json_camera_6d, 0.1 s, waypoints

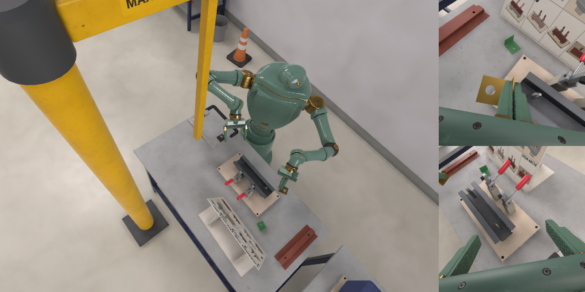R 94 -40 1498, 2 93 36, -98 9 -18, 106. L 361 240 1491, -35 86 37, -90 -41 11, 2. Base. Camera 1566, 12 -47 -88
{"right": {"position": [0.094, -0.040, 1.498], "rotation": [0.201, 0.344, -0.917, -0.979, 0.092, -0.180], "gripper": 0.106}, "left": {"position": [0.361, 0.240, 1.491], "rotation": [-0.245, 0.297, -0.923, -0.904, -0.415, 0.107], "gripper": 0.002}, "base": [0.000, 0.000, 0.000]}

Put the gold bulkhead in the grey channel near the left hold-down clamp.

{"right": {"position": [0.094, -0.040, 1.499], "rotation": [0.201, 0.344, -0.917, -0.979, 0.091, -0.180], "gripper": 0.106}, "left": {"position": [0.334, 0.223, 1.496], "rotation": [-0.442, 0.170, -0.881, -0.731, -0.638, 0.244], "gripper": 0.000}, "base": [0.000, 0.000, 0.000]}
